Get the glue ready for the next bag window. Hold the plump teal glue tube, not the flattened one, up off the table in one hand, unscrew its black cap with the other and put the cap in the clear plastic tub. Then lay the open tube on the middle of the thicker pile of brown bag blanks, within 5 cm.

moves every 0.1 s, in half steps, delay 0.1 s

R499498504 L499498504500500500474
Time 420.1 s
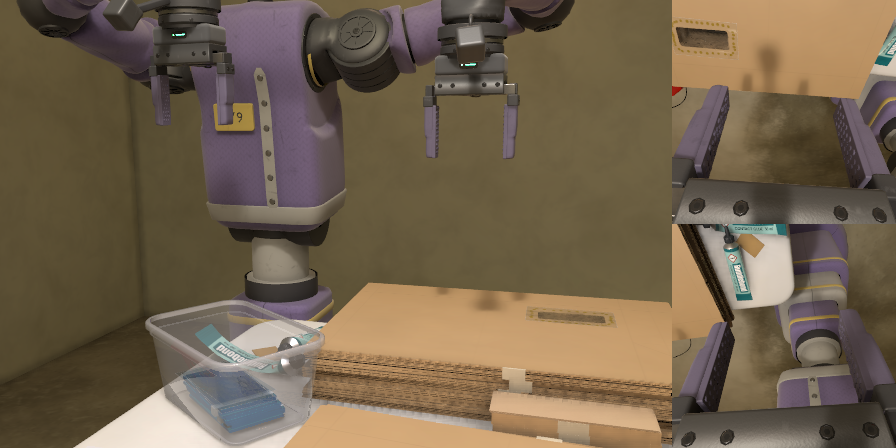C510 R460502432500600500406500534068e412464461 L534512423500600500406500533068e565464470

L492504507
L481514511
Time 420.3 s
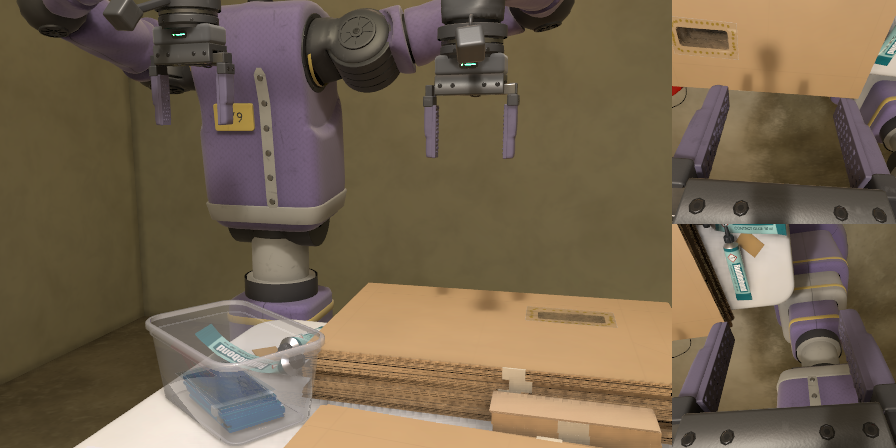C510 R460502432500600500406500534068e412464461 L533512423500600500406500534055e565464470

L462528515500502500500
L443544523
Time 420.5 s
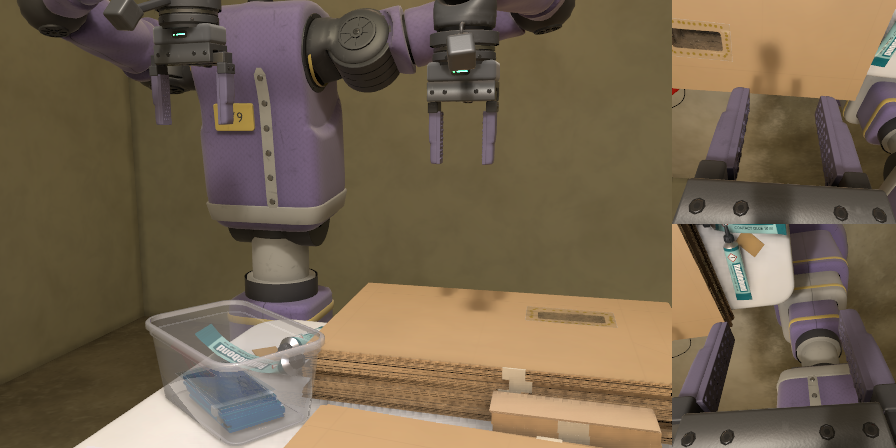C510 R460502432500600500406500534068e412464461 L529515424500600500406500534042e564466468

L430554526500502500500
L425560529500502500500
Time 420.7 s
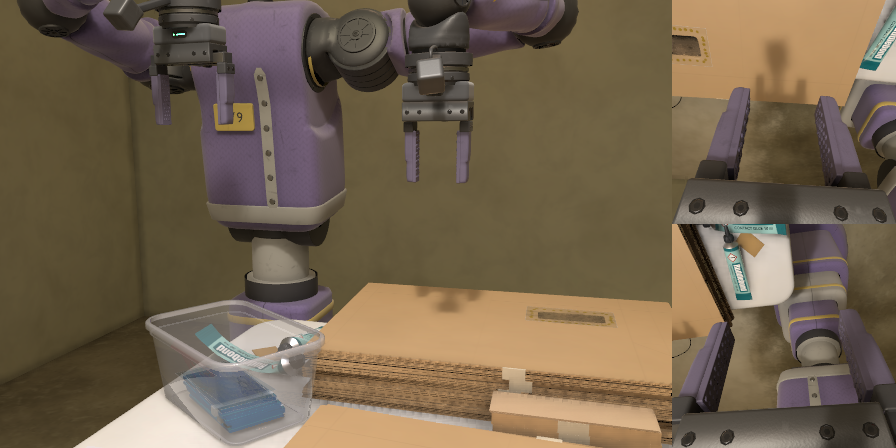C510 R460502432500600500406500534068e412464461 L522522427500600501406500535042e564475464

R499500502 L425562529499502502500
L422558530499504502500
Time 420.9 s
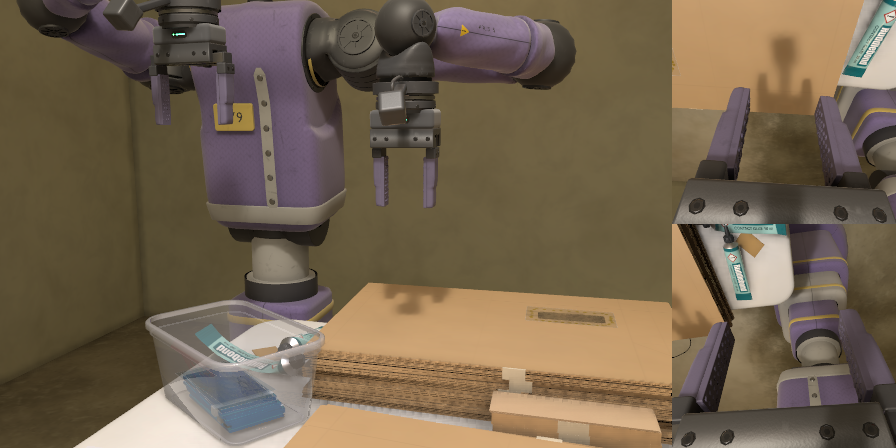C510 R460502432500600500406500534068e412464461 L514529429500600500406500535042e560489459

L419558530e446582462
L421560528500504500500e445560463
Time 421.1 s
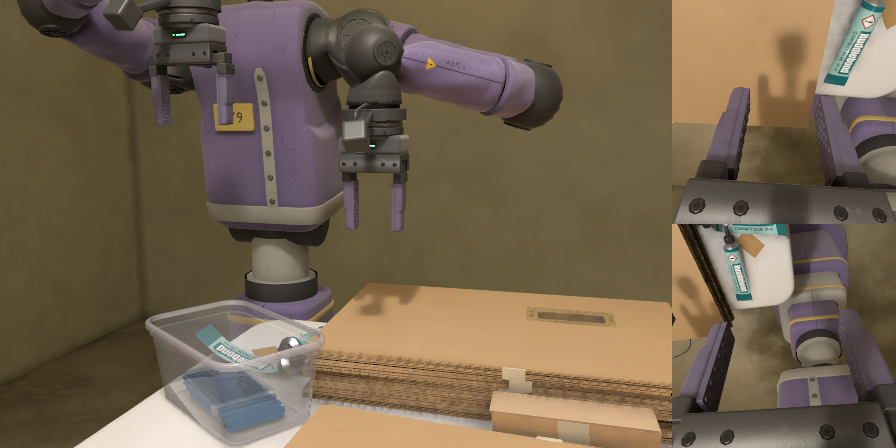C510 R460502432500600500406500534068e412464461 L505535432500600500407500536042e555499455

L423558528e444554470
L427556526500504500500e441552478
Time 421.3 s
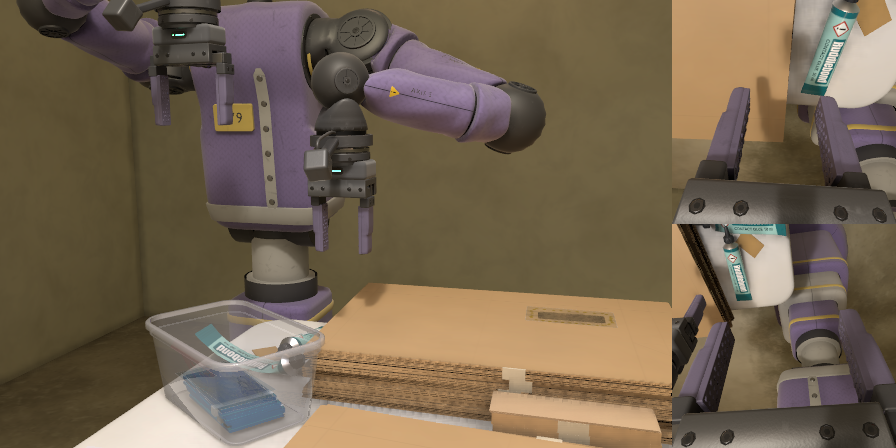C510 R460503432500600500406500534068e412464461 L496542435500600500407500538042e548505451

L441546522e453536482
L458532517e467520486
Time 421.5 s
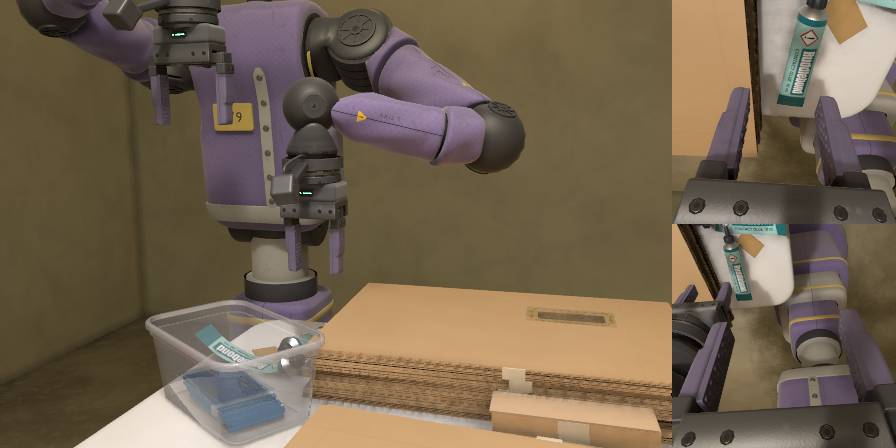C510 R460503432500600500406500534068e412464461 L489548437501600500408501539042e543509449

L478516511
L492504507
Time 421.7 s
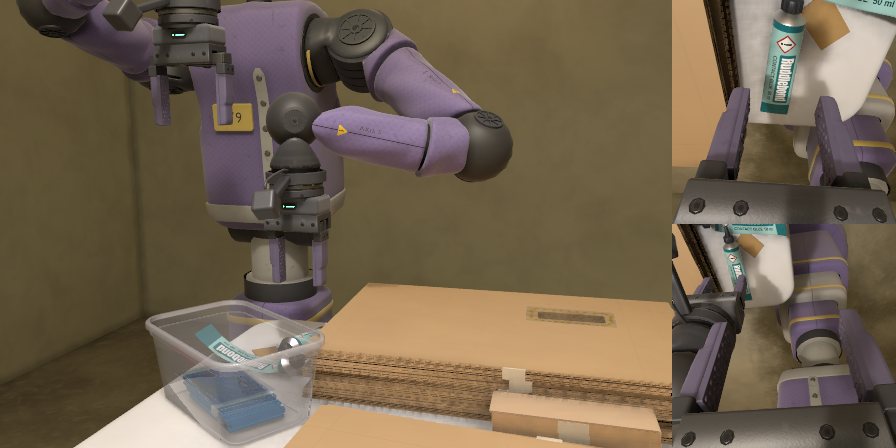C510 R460503432500600500406500534068e413464461 L487550438501600500408501539042e541511449

hold
hold
hold
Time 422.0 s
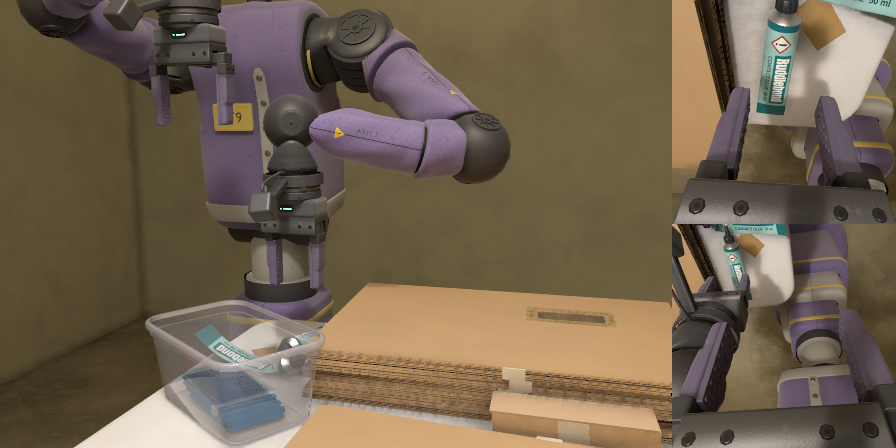C510 R460503432500600500406500534068e413464461 L486550438500600500408500539042e540511449

hold
hold
L499498504
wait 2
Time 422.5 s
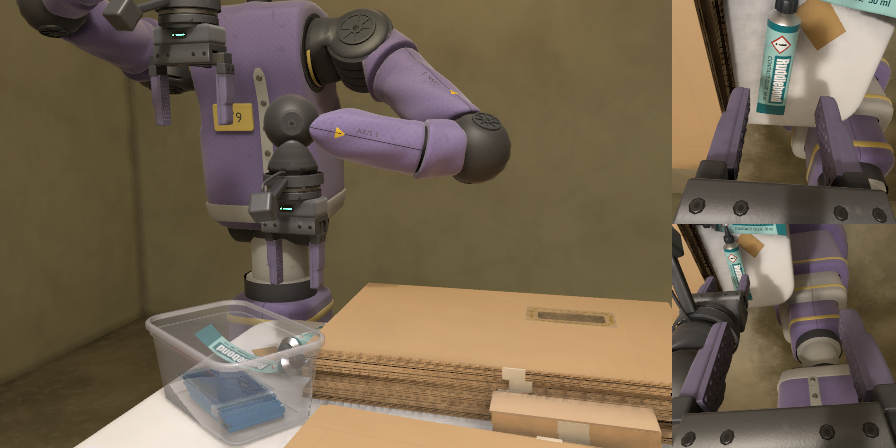C510 R460503432500600500406500534068e413464461 L486550438500600500408500539042e540511449

L499500502
L499508502
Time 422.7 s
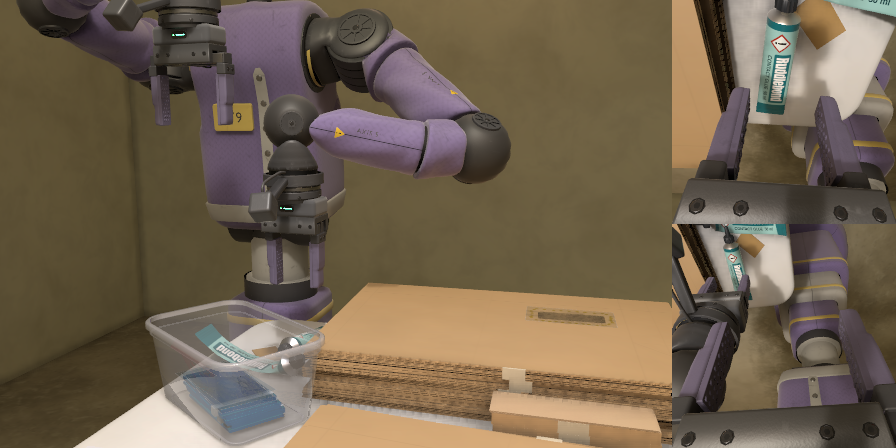C510 R460503432500600500406500534068e413464461 L486550438500600500408500539042e540511449

L500518500500502500500
L500534500
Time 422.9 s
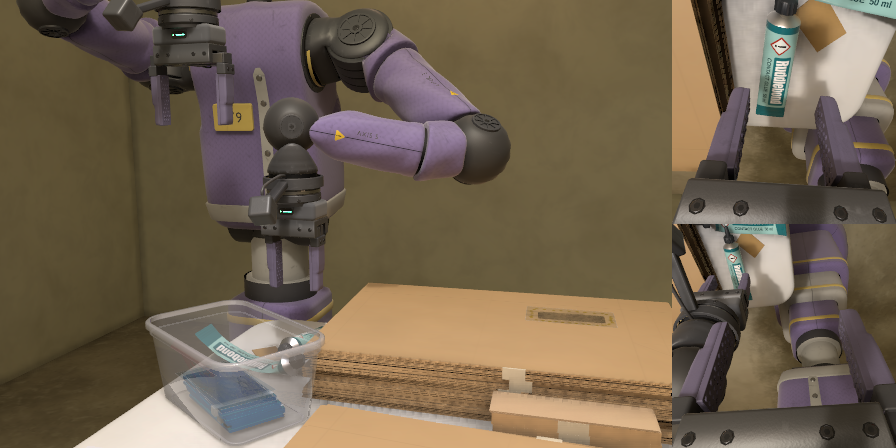C510 R460503432500600500406500534068e413464461 L486552438500600500408500539042e541511449

L501548498499502502500
L501554498
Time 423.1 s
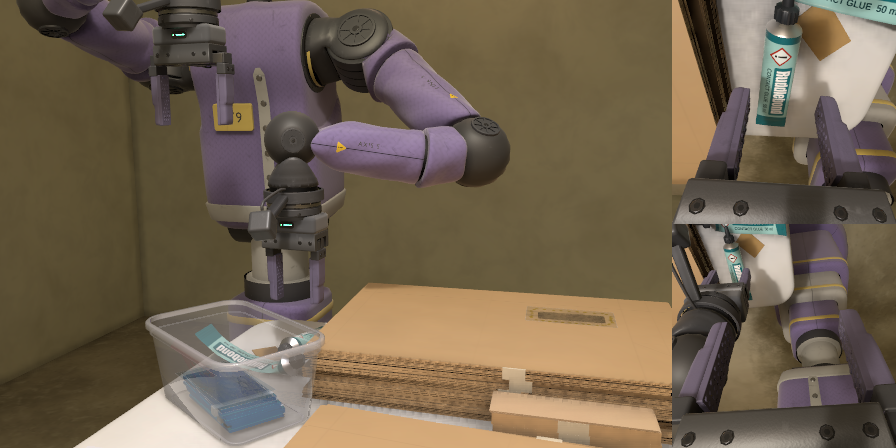C510 R460503432500600500406500534068e413464461 L487557437500600500408500540042e541513451

L503552500
L501544498500502500500
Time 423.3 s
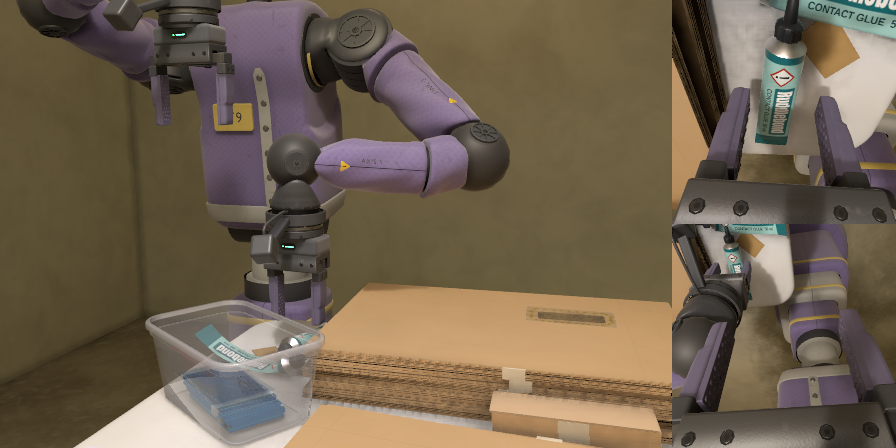C510 R460503432500600500406500534068e413464461 L487562437500600500408500540042e541513451

L500532500
L500520503
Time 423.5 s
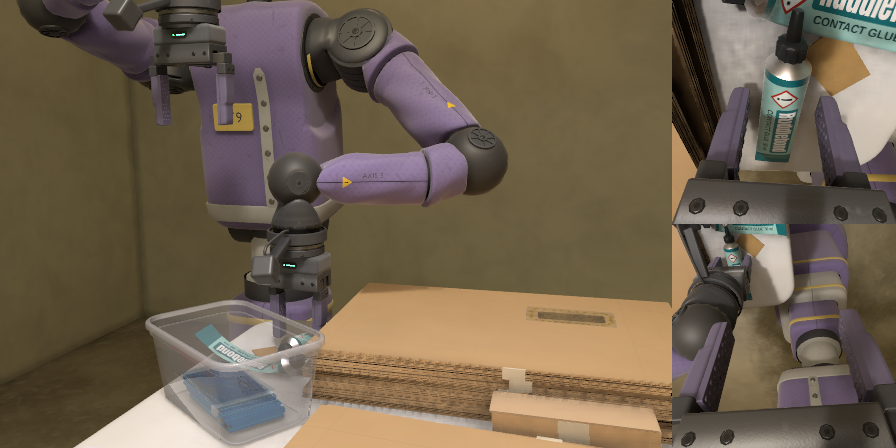C510 R460503432500600500406500534068e413464461 L487568437500600500409500541042e541515453

L500510503
hold
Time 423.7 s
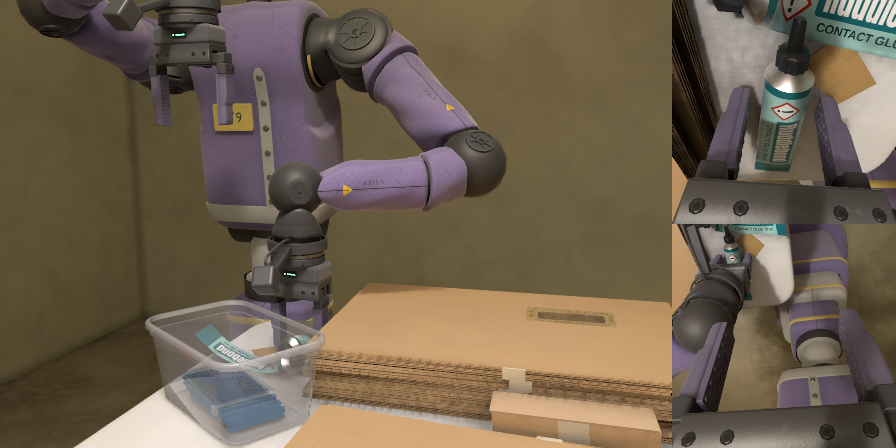C510 R460503432500600500406500534068e413464461 L487569437500600500409500541042e540516453

L497500503
hold
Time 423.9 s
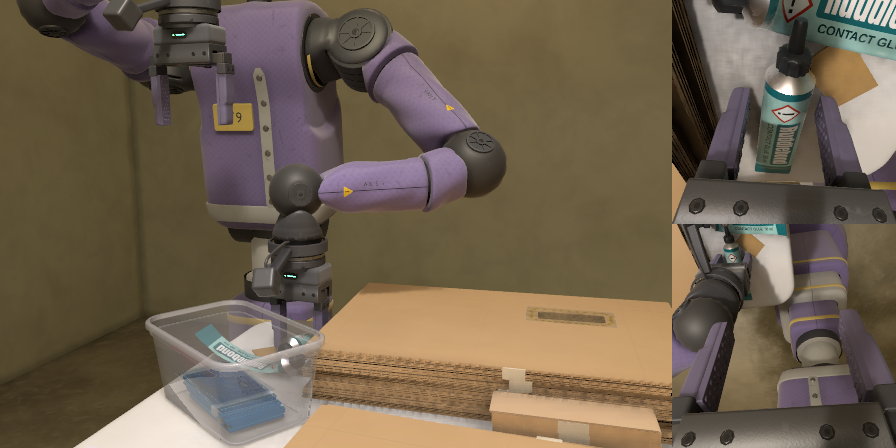C510 R460503432500600500406500534068e413464461 L487569437499600500409499541042e540516453

hold
L500498503498500499497
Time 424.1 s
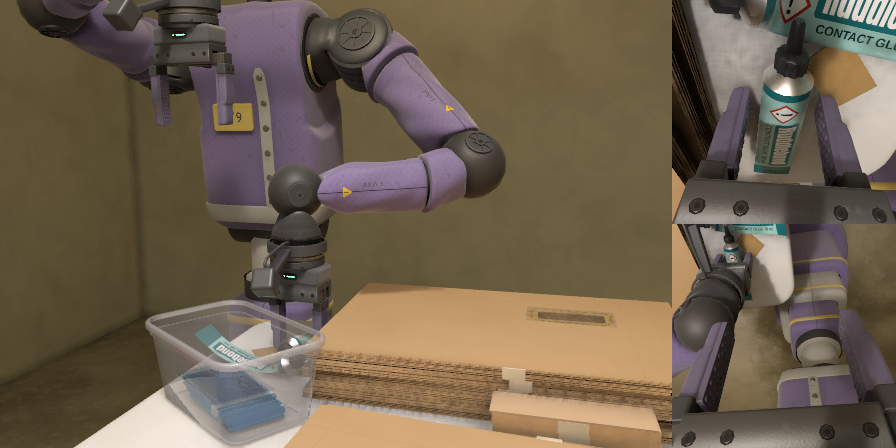C510 R460503432500600500406500534068e413464461 L487569437500600500409499541042e540516453

hold
L499498502500500500500
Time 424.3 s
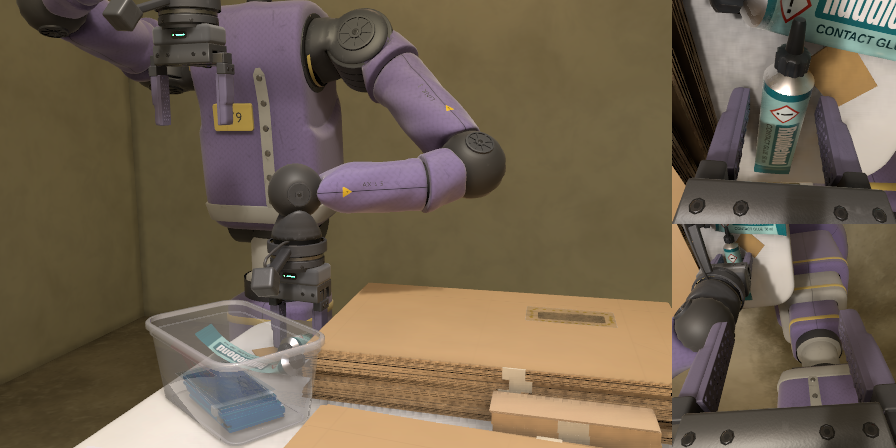C510 R460503432500600500406500534068e413464461 L487569437500600500409500541039e540516453

L499498502500500500497
hold
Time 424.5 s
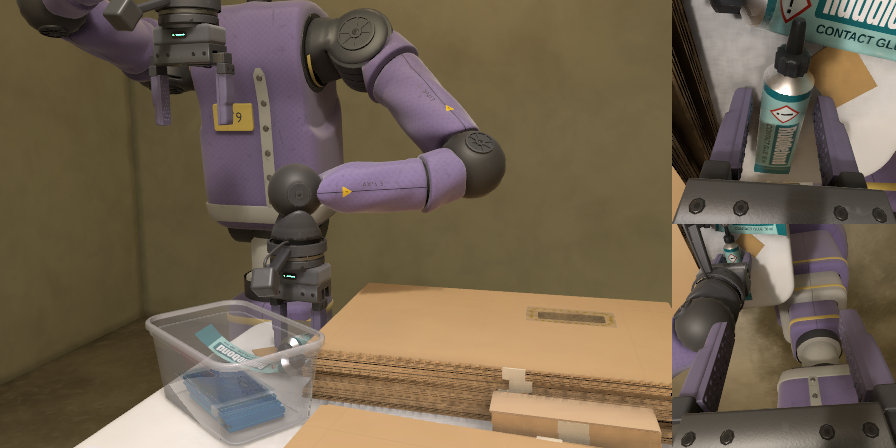C510 R460503432500600500406500534068e413464461 L487569437500600500409500541036e540516453

L500498503500500500497
hold
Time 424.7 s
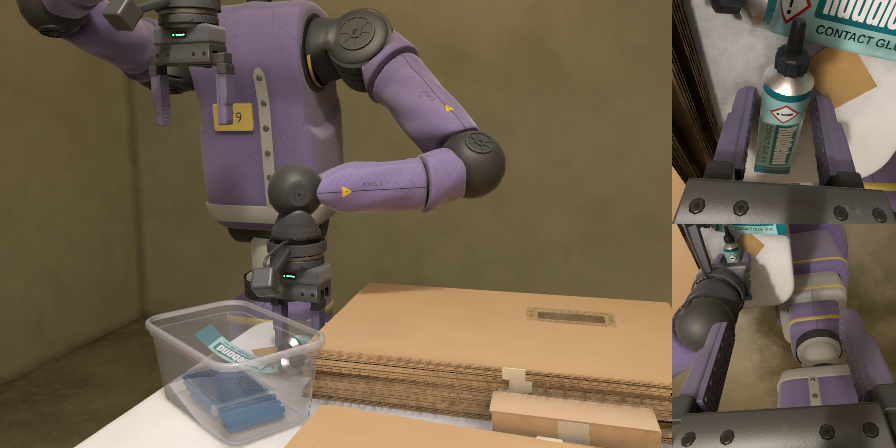C510 R460503432500600500406500534068e413464461 L487569437500600500409500541033e540516453

L499498502500500500497
hold
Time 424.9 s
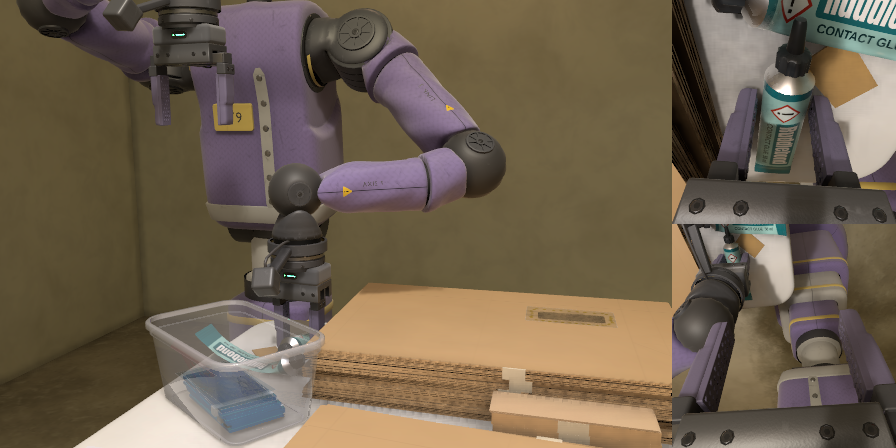C510 R460503432500600500406500534068e413464461 L487569437500600500409500541030e540516453

L500500503500500500497
hold
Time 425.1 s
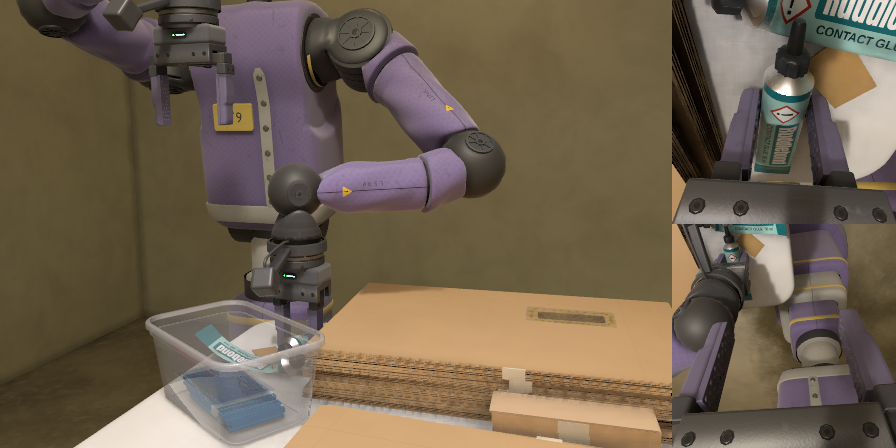C510 R460503432500600500406500534068e413464461 L487569437500600500409500541028e540516453

L500500503500500500497
hold
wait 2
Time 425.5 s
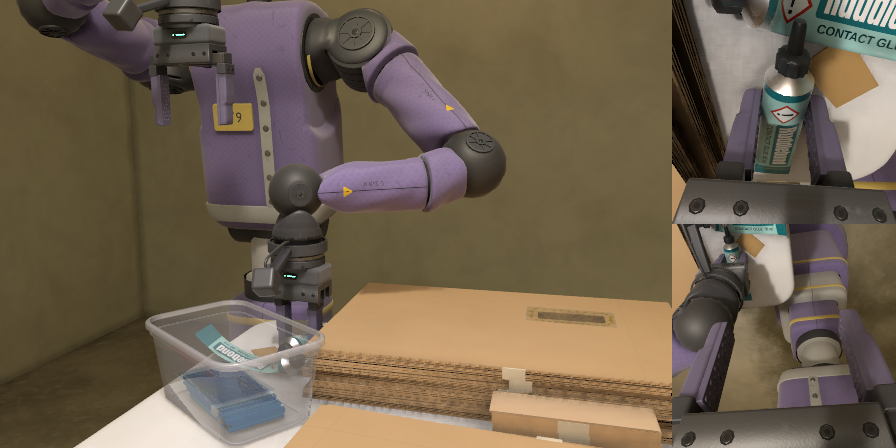C510 R460503432500600500406500534068e413464461 L487569437500600500409500541028e540516453

hold
R500500503500512497500 L499486502
R503502500499526494462 L497468503
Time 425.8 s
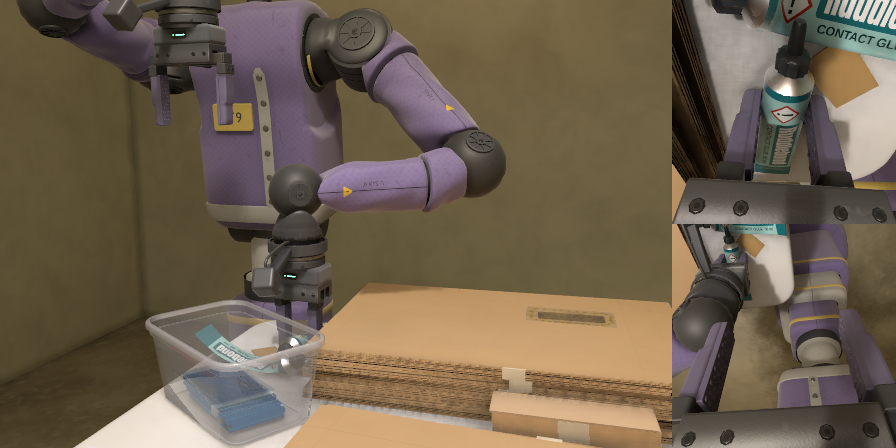C510 R460503432501600500407500537068e412464461 L487568437500600500409500541028e541515453

R508506496498548490500 L497444503
R512508492497568485500 L499426502
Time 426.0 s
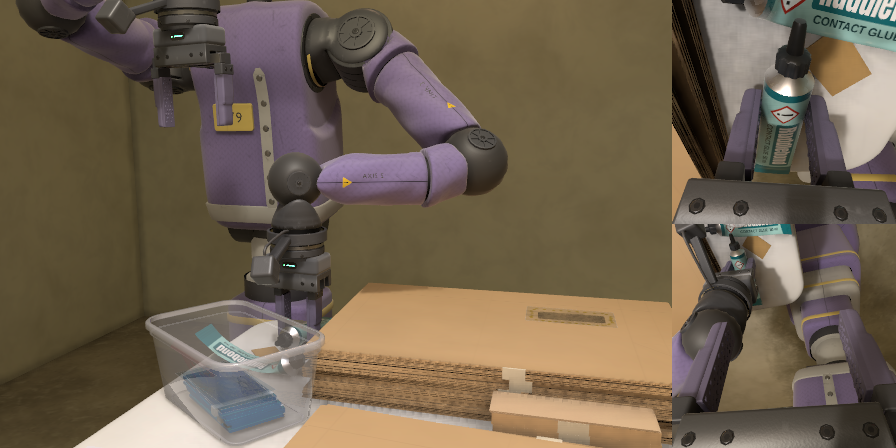C510 R461503431504600499415504553054e412465461 L487562437499600500409499541028e541514452

R514510489501584480500 L501426498500508503500
R516512487504594475500 L502438491501516506500
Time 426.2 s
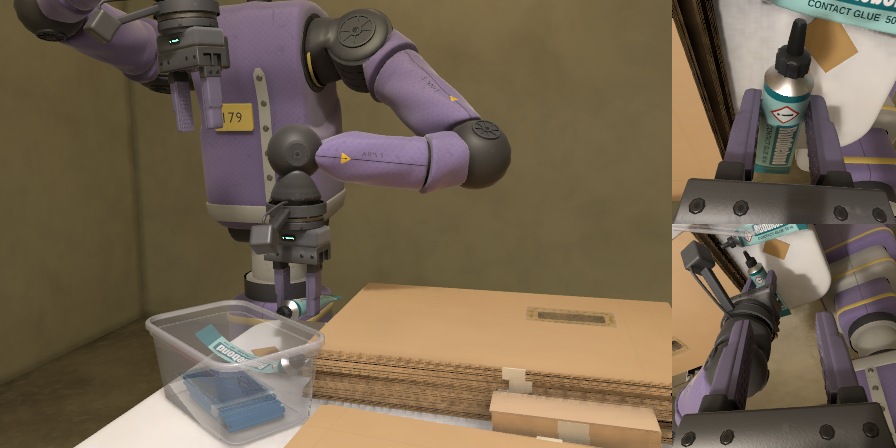C510 R462504430509600498429508570032e411465461 L487556437499600500409499542028e541513451

R516512487507598475500 L505456484502524510500
R516512487511598473500 L505472478503534513500
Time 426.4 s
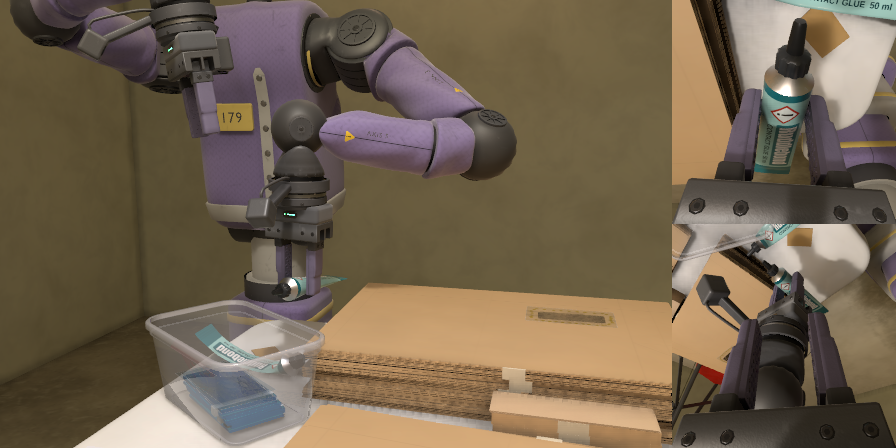C510 R464506428518598495469511595030e409467462 L488549435495600501414495551028e543508449

R516510487515598471500 L506480477501538514500
R516510487518596471500 L507482475500540516500
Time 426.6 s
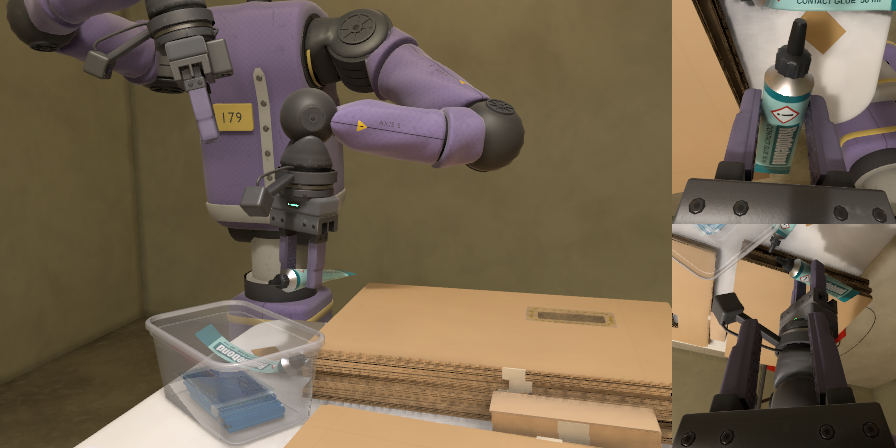C510 R466507426524597493498508600030e409468462 L488548432491600503420492560028e544507449

R516510487522596469500 L507482475499540517500
R516510487528594469500 L507482475499540517500
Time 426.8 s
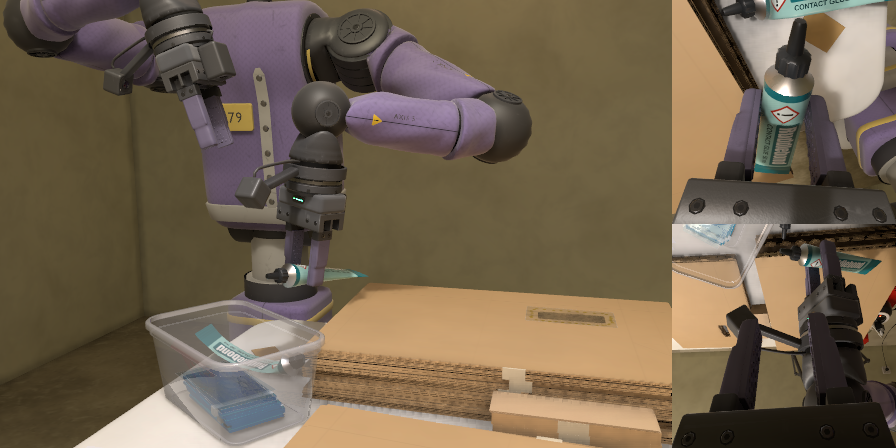C510 R468509425532594490534499594030e407470462 L489546429485599505431487571028e547504449

R516510487531592468500 L506482474499540517500
R516512487532590467500e493514502 L506482474496538517500
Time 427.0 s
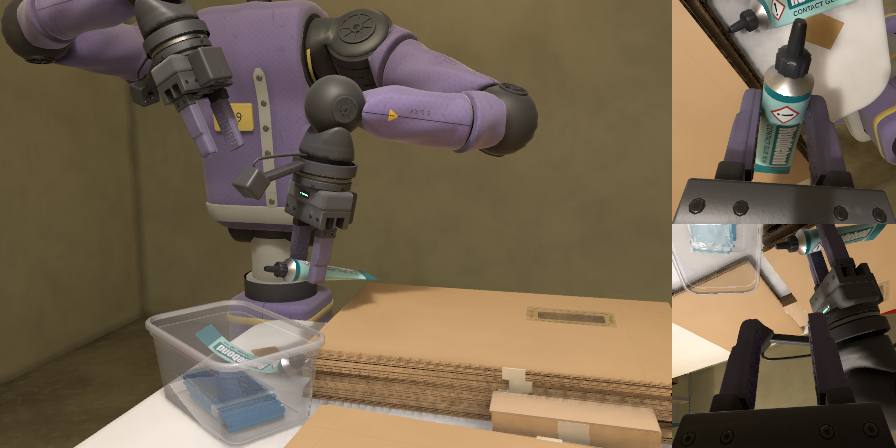C510 R470510422541590487569479569030e406473462 L490544426478597508447482583028e549501450

R516512487536588465500 L507482475493538518500
R516508487540586463500 L506482477493538518500
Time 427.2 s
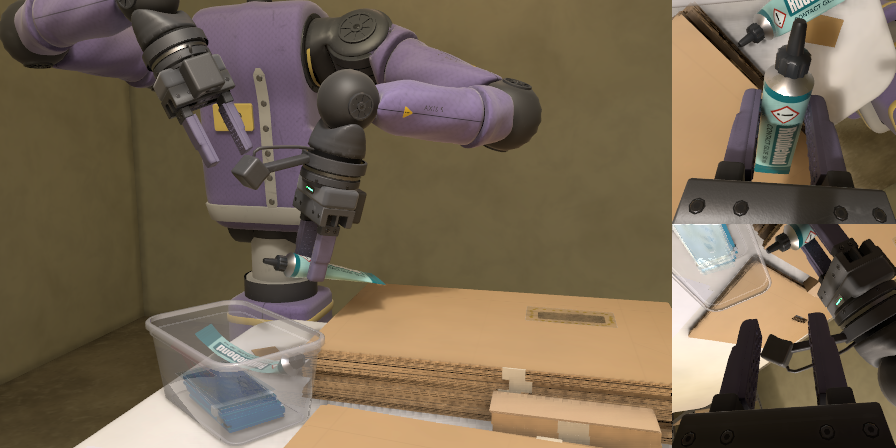C510 R472511421546588485581466547030e406474463 L491542423474596509458480588028e549501450

R516508487544584461500 L506484477492538519500
R516510487547582461500 L507484475491538521500
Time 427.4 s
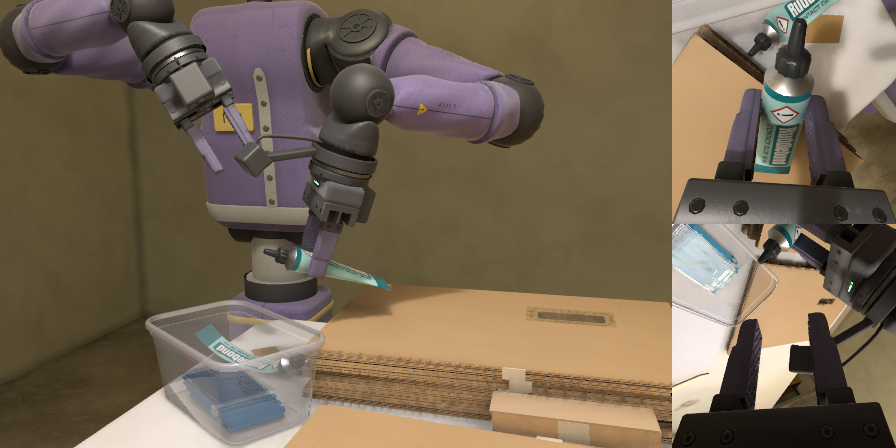C510 R474513419554582482584445503030e404477463 L492540419467594511476481595028e551499450

R514510489550580461500 L509482476489538520500
R514510489554576459500 L507480475489538520500
